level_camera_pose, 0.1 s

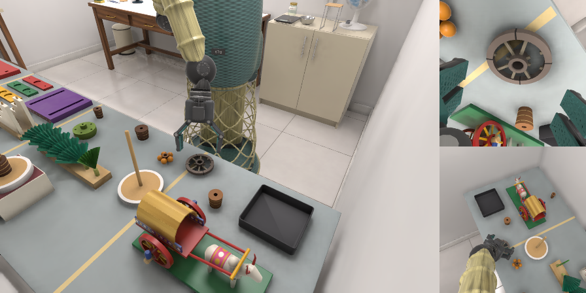R -55 509 599, -2 88 -47, 100 0 -5, 104. Camera 581, 1 64 77, 100 -2 0
R486627400498588453600500495104

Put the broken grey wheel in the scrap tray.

R486628399498588453600500495104
